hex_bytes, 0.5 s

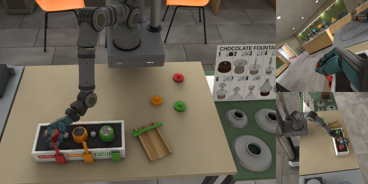R -288 816 432, 3 19 -98, -100 6 -2, 7, tips 13 27 105, 18 46 106, 4 49 106. Base. Camera 962, 2 77 64, 100 -2 0

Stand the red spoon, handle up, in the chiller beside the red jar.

8107FE7FB800800800D6B7E874983080D8938317FF84F814800800800
